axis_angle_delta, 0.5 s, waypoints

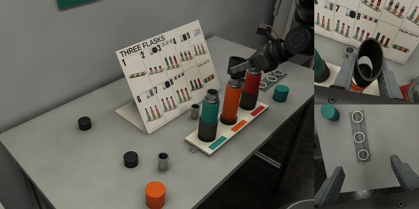R 438 -379 272, 7 25 -96, 96 -29 0, 74. L 529 73 232, 77 -17 -62, -21 -98 1, 34. Base. Camera 413 944 687, 34 -74 -58, -91 -42 0

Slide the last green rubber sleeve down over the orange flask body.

right position: 0.0 0.1 0.0
left position: -0.1 0.0 -1.7; rotation: 0.60 0.22 0.77 0.3; gripper: 5.0
base: 0.0 0.0 0.0
